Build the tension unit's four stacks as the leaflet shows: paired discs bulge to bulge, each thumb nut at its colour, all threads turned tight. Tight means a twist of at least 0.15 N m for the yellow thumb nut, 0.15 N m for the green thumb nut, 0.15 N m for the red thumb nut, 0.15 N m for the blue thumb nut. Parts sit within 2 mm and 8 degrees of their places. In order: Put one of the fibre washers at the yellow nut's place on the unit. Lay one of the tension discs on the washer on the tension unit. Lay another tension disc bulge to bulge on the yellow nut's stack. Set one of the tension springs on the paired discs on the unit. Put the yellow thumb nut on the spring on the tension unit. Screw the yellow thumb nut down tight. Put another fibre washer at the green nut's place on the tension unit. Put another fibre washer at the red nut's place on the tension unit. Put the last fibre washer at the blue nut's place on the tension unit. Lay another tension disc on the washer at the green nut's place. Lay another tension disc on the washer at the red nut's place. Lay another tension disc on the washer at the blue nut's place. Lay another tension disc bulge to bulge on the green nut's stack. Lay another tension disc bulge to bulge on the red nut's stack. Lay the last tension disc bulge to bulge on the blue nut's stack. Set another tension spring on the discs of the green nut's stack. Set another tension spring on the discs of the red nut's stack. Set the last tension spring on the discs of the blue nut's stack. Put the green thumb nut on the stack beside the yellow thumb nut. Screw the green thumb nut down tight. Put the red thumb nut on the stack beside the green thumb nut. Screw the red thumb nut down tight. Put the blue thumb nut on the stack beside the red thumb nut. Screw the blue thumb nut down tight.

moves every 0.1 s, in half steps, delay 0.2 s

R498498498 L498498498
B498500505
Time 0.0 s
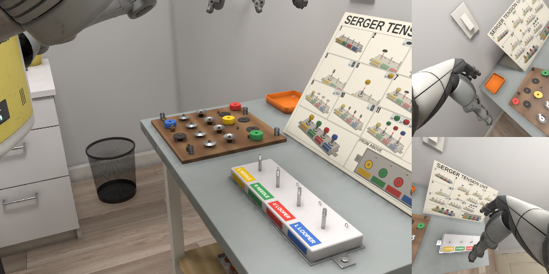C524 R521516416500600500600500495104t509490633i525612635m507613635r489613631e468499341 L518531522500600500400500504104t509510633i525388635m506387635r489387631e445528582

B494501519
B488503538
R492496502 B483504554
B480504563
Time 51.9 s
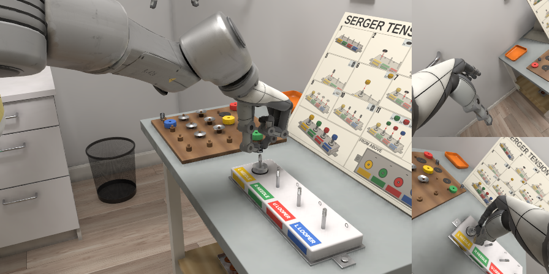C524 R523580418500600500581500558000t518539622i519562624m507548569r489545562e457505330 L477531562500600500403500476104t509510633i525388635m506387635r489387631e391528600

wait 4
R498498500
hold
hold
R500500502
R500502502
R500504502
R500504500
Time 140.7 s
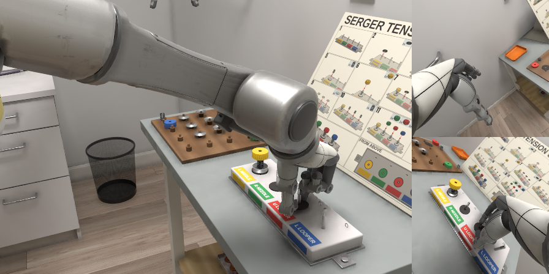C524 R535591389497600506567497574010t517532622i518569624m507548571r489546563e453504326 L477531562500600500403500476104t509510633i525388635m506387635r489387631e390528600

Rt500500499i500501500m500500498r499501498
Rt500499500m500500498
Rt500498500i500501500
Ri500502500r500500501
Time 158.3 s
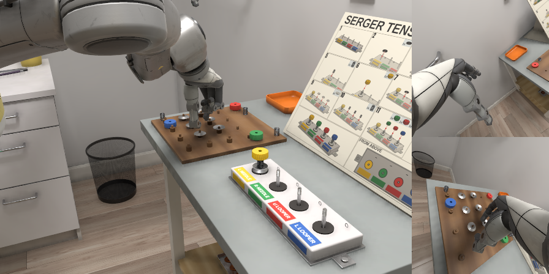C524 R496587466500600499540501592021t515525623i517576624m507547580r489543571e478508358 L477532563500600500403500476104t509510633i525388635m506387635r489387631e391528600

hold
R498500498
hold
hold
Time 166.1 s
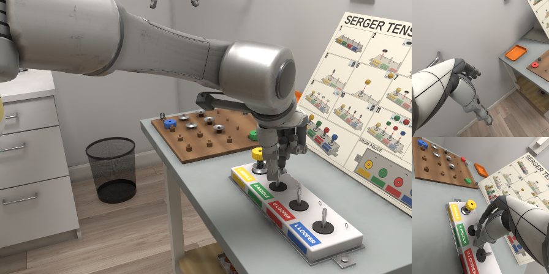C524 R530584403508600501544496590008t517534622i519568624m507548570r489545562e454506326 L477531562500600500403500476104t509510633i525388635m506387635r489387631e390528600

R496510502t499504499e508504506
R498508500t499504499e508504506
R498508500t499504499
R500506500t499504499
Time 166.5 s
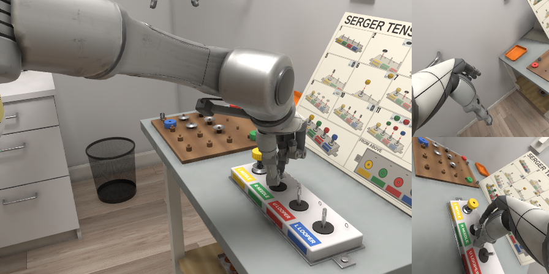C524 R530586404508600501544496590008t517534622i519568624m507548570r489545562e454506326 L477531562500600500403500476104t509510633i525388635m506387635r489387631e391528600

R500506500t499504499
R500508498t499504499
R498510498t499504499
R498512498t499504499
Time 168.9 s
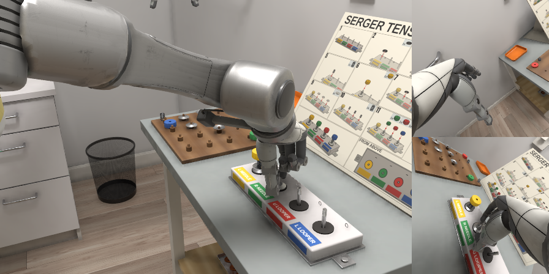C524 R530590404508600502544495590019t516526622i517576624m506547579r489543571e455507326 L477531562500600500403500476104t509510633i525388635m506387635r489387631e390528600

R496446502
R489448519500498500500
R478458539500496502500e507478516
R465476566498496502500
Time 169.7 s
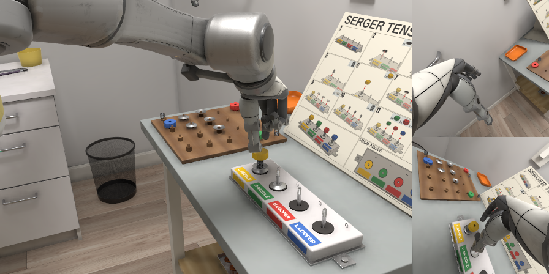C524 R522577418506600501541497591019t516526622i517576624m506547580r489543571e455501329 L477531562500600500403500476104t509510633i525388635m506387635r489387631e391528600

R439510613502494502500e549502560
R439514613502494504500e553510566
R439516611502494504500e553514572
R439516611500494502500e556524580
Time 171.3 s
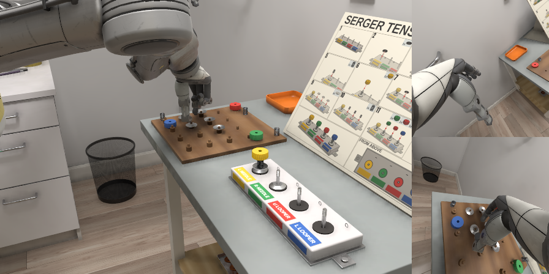C524 R490588481500600501532499595019t516526622i517576624m506547580r489543571e483511372 L477531562500600500403500476104t509510633i525388635m506387635r489387631e390528600

hold
R498500496
hold
R498498496
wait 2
R498512498
R498524500498498500500
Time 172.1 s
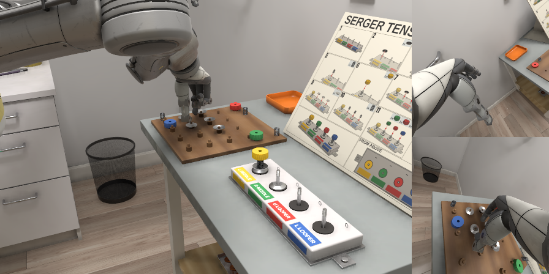C524 R490588481500600501532499595019t516526622i517576624m506547580r489543571e483511371 L477531562500600500403500476104t509510633i525388635m506387635r489387631e390528600

R498526500
R500520498
hold
R498504496
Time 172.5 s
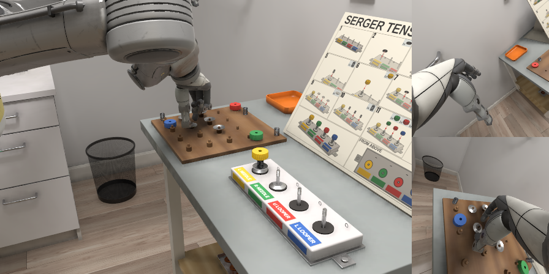C524 R490593481500600500531500595019t516526622i517576624m506547580r489543571e484514372 L477532563500600500403500476104t509510633i525388635m506387635r489387631e390528600

R498498498
hold
hold
hold
R498498500t501504500i501496500
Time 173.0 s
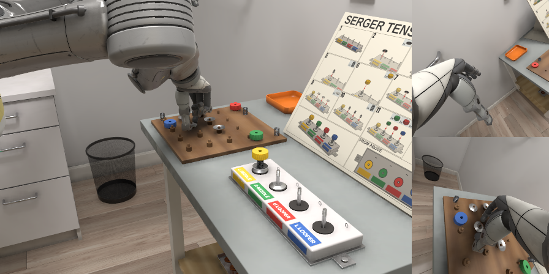C524 R490594481500600500531500595019t516526622i517576624m506547580r489543571e484515372 L477532563500600500403500476104t509510633i525388635m506387635r489387631e390528600

Rt501505500i501495500
Rt501505500i500495500
Rt501505500i500495500
Rt501505500i500495500
Rt500502500i500497500
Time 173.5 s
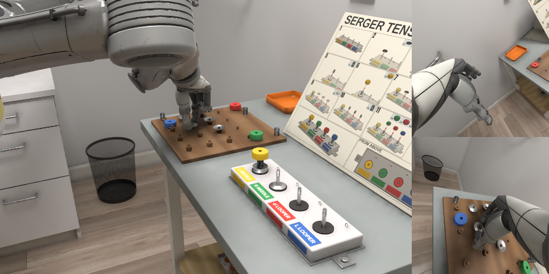C524 R490594481500600500531500595012t516531623i518571624m506547580r489543571e484515372 L477532563500600500403500476104t509510633i525388635m506387635r489387631e390528600

Rt500503499i500497498
Rt500505498i501495497m500500497r500500497
Rt500505498
Rt501505499i501495499m500500496r500500497
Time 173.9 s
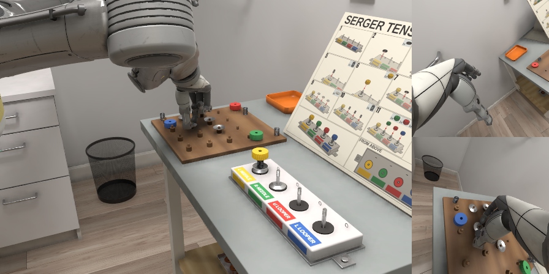C524 R490594481500600500531500595009t517533623i518569624m506547580r489543571e484515372 L477531562500600500403500476104t509510633i525388635m506387635r489387631e390528600

Rm500500497r500500497
R500492498m500500497r500500497
R500486498m500500497r500500497
R498478498
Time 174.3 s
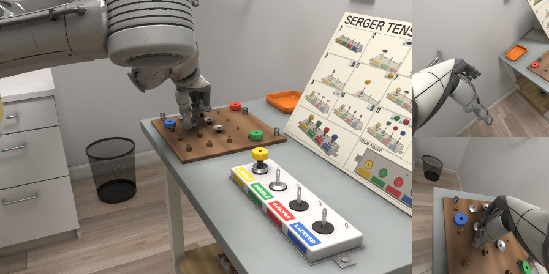C524 R490594481500600500531500595008t517533622i518568623m507547575r489543567e484515372 L477531562500600500403500476104t509510633i525388635m506387635r489387631e390528600

R498472496t500505498i500495498m500500497r500501498
R507466482e487462489
R516466465e483460473
R527470441t500505499m500501499r500501499e476464453
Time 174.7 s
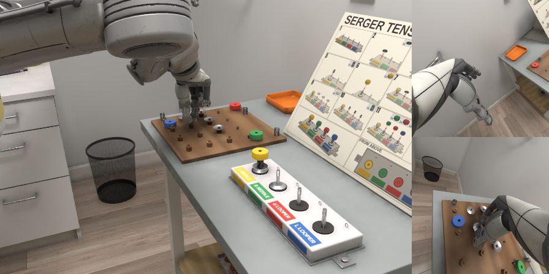C524 R490589481500600500531500595006t517535622i518567623m507547571r489544564e483512372 L477532563500600500403500476104t509510633i525388635m506387635r489387631e390528600

R537476420e469466437
R546478402498500498500e463468428
R553478390e457468424
R555478385498498498500e453470426
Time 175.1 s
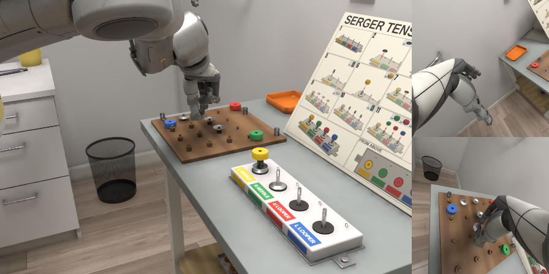C524 R496584468500600500531500595006t517535622i518567623m507548570r489545563e478504363 L477532562500600500403500476104t509510633i525388635m506387635r489387631e391528600

R555478385e451476432
R555480385498500498500e453486436
R557484385498500498500e457498440
R557488383e464508446
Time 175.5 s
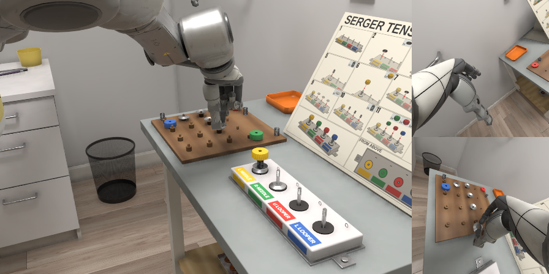C524 R508580445502600500530500595006t517535622i518567623m507548570r489545563e468499346 L477531562500600500403500476104t509510633i525388635m506387635r489387631e390528600

R557492383498500498500e466516449
R557496383498500496500e472522457
R555496385498498496500e476522465
R553498388e483520473
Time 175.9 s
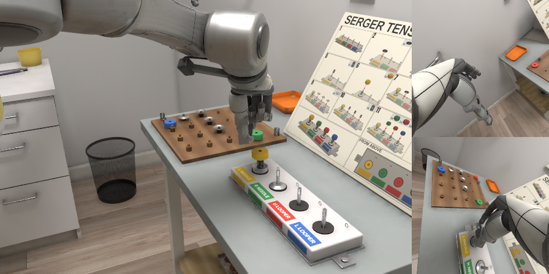C524 R520578421503600499530500595006t517535622i518567623m507548570r489545563e459500334 L477531562500600500403500476104t509510633i525388635m506387635r489387631e390528600

R549498394e489518480
R544498410498500498500
R537500426
R526510447
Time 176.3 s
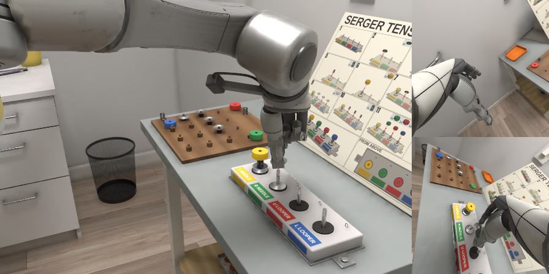C524 R531577399505600499530499595006t517535622i518567623m507548570r489545563e454504327 L477531562500600500403500476104t509510633i525388635m506387635r489387631e390528600

R514518465
R505520484498500498500
R500518496
R498510500
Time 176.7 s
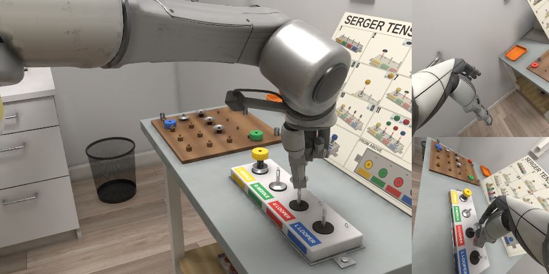C524 R536579389505600499530500596006t517535622i518567623m507548570r489545563e454507325 L477531562500600500403500476104t509510633i525388635m506387635r489387631e390528600

R498504502
hold
hold
hold
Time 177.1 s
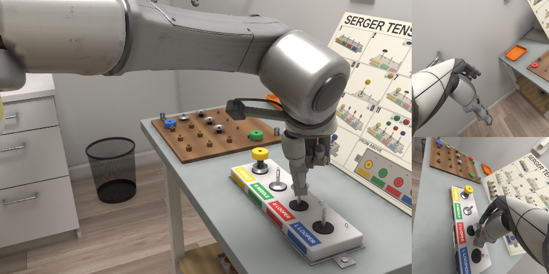C524 R536582389506600498530500596006t517535622i518567623m507548570r489545563e454508325 L477531562500600500403500476104t509510633i525388635m506387635r489387631e390528600

hold
hold
R498498502
hold
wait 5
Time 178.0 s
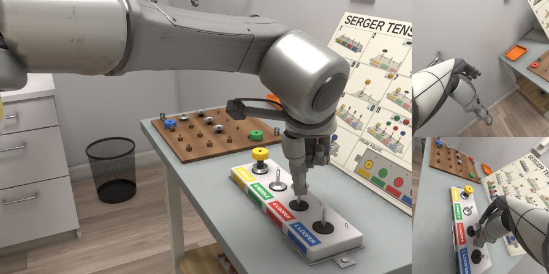C524 R536582389506600498530500596006t517535622i518567623m507548570r489545563e454508325 L477531562500600500403500476104t509510633i525388635m506387635r489387631e390528600

R498500500
R498504502
R498506502
R498506500
R498506500
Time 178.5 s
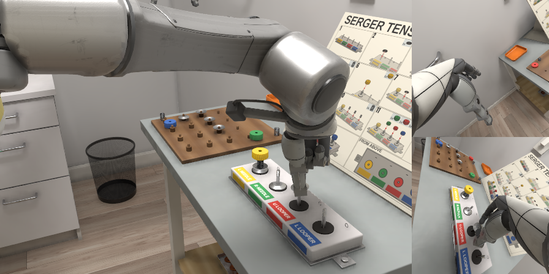C524 R536583389506600498530500596006t517535622i518567623m507548570r489545563e454508325 L477531562500600500403500476104t509510633i525388635m506387635r489387631e390528600

R498506500
R496508500
R496510500
R496510500
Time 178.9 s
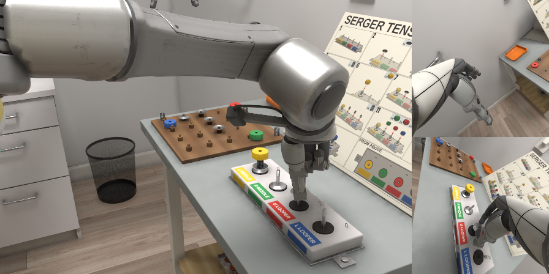C524 R536585389506600498530500596006t517535622i518567623m507548570r489545563e455509325 L477531562500600500403500476104t509510633i525388635m506387635r489387631e390528600

R496508500
R498506500
R498506500
R498508500
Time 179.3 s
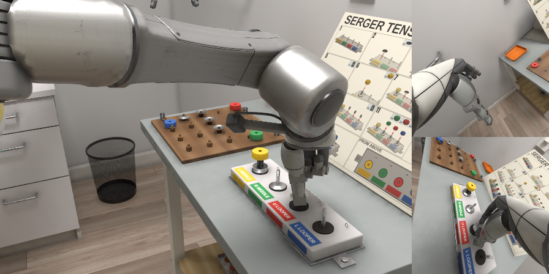C524 R536587389506600498530500596006t517535622i518567623m507548570r489545563e455510325 L477531562500600500403500476104t509510633i525388635m506387635r489387631e390528600

R498508500e510500510
R498510500
R498510500
hold
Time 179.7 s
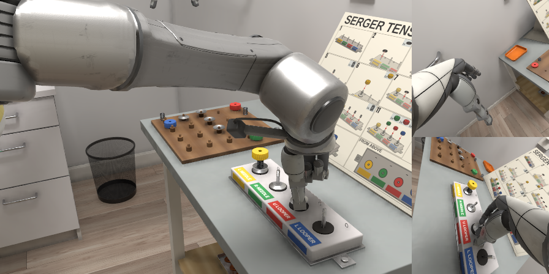C524 R536589389506600498529500596006t517535622i518567623m507548570r489545563e456510326 L477531562500600500403500476104t509510633i525388635m506387635r489387631e390528600

hold
hold
Rt500503499i500497499
Rt500498499i500501499m500500504r500499503
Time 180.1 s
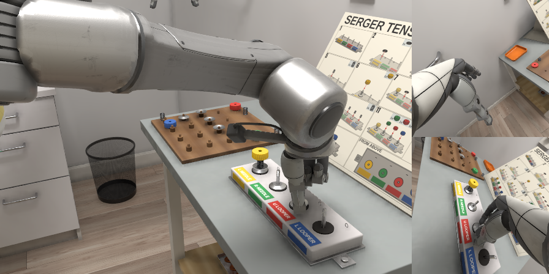C524 R536590389506600498530500596006t517535622i518567623m507548570r489545563e456510326 L477531562500600500403500476104t509510633i525388635m506387635r489387631e390528600

Rt499493500i499507500m500499508r500499506
Rt499491500i499508500m500499508r500499506
Rt499492501i499507501m500500506r500499506
Rt499496500
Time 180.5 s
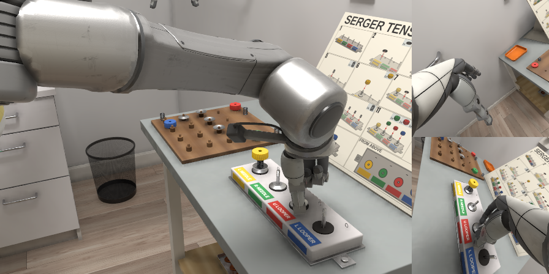C524 R536590389506600498530500596012t516531622i518571623m507547576r489544567e456510326 L477531562500600500403500476104t509510633i525388635m506387635r489387631e390528600

Rt500499500i500501500
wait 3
R498488500
R498472500
R498456500
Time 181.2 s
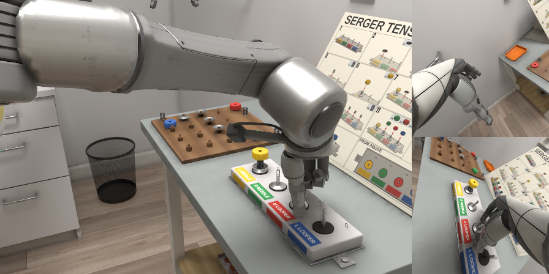C524 R536590389506600498530500596020t516526622i517576623m507547580r489543572e456510326 L477531562500600500403500476104t509510633i525388635m506387635r489387631e390528600

R498446500
R491446512500498500500
R481454533500496502500
R471468557500496502500e509480516
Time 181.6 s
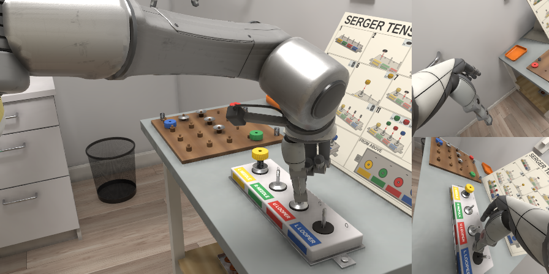C524 R536583389506600498530500596020t516526622i517576623m507547580r489543572e454508325 L477531562500600500403500476104t509510633i525388635m506387635r489387631e390528600

R460486582500494502500e515482521
R448498602500494502500e521484527
R443502613500492502500e527488533
R439502615500492502500e532484541
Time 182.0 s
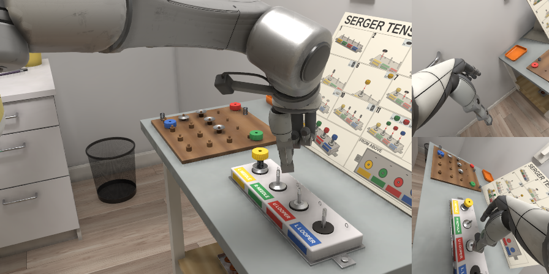C524 R531576400505600498527500596020t516526622i517576623m507547580r489543572e455504327 L477531562500600500403500476104t509510633i525388635m506387635r489387631e391528600

R439504617502492502500e534482547
R439504617502492502500e538482554
R439506617502492502500e541486560
R439510615502492502500e543488568
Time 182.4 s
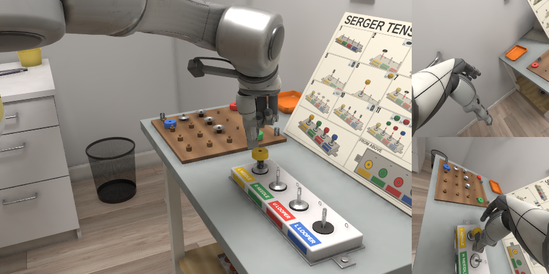C524 R519577423503600498522501598020t516526622i517576623m507547580r489543572e460500335 L477531562500600500403500476104t509510633i525388635m506387635r489387631e391528600

R439514615502492502500e543490576
R439512617502492500500e544492584
R439514617502494500500e544498588
R441514615502494502500e542504592
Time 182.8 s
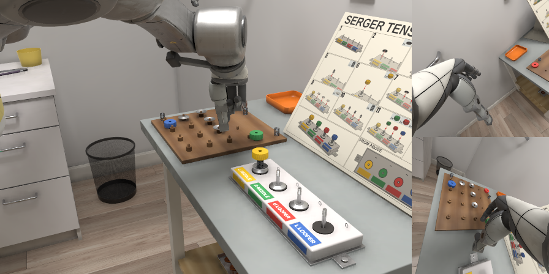C524 R507579447502600499516501599020t516526622i517576623m507547580r489543572e469497349 L477531562500600500403500476104t509510633i525388635m506387635r489387631e391528600

R441516613502492502500e540512596
R445514609502492502500e536520594
R448512602502494502500e532524589
R454512588504494502500e525526577
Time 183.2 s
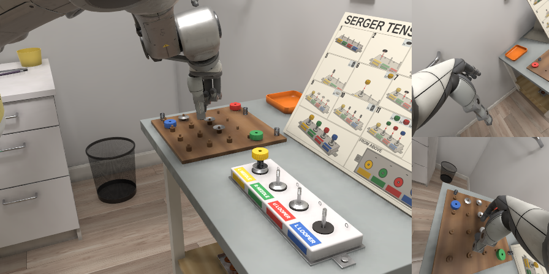C524 R495583471501600498511501599020t516526622i517576623m507547580r489543572e477497367 L477532562500600500403500476104t509510633i525388635m506387635r489387631e391528600

R461512572e519524567
R474514551502496500500e514524549
R485518529e511526530
R494516510e507520516
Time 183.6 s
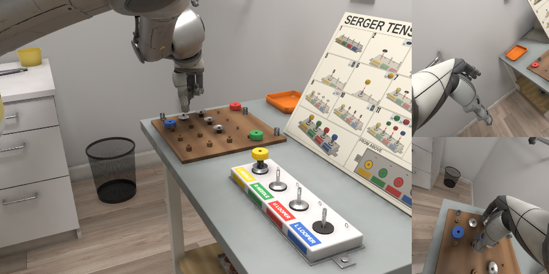C524 R486586490500600499507501600020t516526622i517576623m507547580r489543572e482500384 L477532563500600500403500476104t509510633i525388635m506387635r489387631e390528600

R498508502
hold
hold
hold
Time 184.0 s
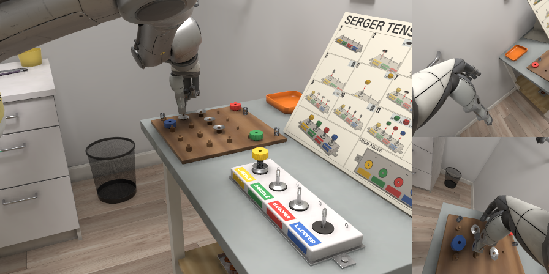C524 R484589495500600499506501600020t516526622i517576623m507547580r489543572e483504388 L477532562500600500403500476104t509510633i525388635m506387635r489387631e391528600

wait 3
R500500496
R500500494
hold
hold
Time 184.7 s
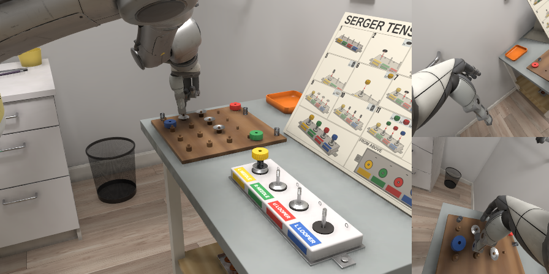C524 R484589495500600499506501600020t516526622i517576623m507547580r489543572e484504388 L477532563500600500403500476104t509510633i525388635m506387635r489387631e391528600

hold
R498510498
R500520496502502500500
R500524496
R500518496
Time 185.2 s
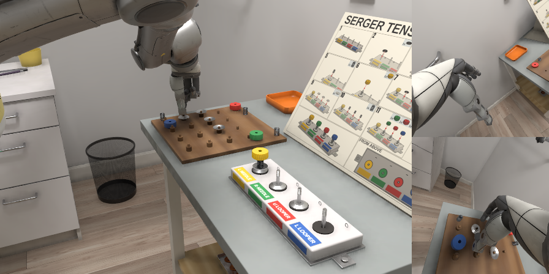C524 R484590494500600500506501600020t516526622i517576623m507547580r489543572e484505387 L477531563500600500403500476104t509510633i525388635m506387635r489387631e391528600

R498510498
hold
hold
hold
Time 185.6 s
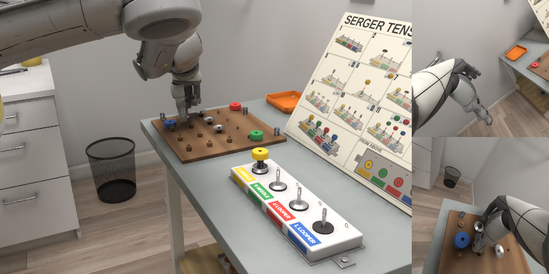C524 R484594494500600500507500600020t516526622i517576623m507547580r489543572e485509387 L477532562500600500403500476104t509510633i525388635m506387635r489387631e391528600

R498498500t500502500i500499500
R496498502t501505500i501495500
R496498502
Rt501505500i501495500
Rt501505500i500495500
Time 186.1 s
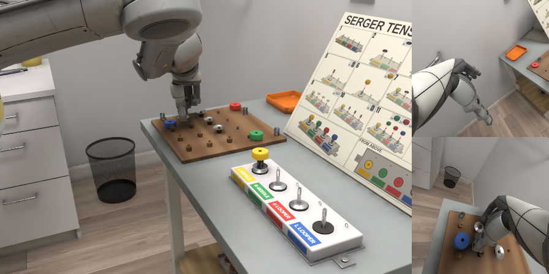C524 R484594494500600500507500600017t516528622i518574623m507547580r489543572e485509387 L477532562500600500403500476104t509510633i525388635m506387635r489387631e391528600

Rt501505500i500495500
Rt501505500i500495500
Rt500502499i500498499r500500499
Rt500504498i501496498m500500497r500500497
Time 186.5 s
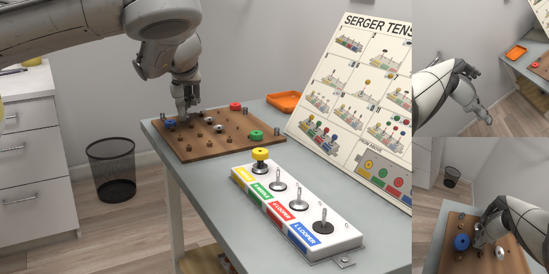C524 R484594495500600500506500600009t517533622i518569624m507547580r489543572e485509387 L477531562500600500403500476104t509510633i525388635m506387635r489387631e391528600

Rt500504498
Rt500505499i500495498m500500496r500500497
R500494498t500505499m500500497r500500497
R500486498t500505499m500500497r500500497
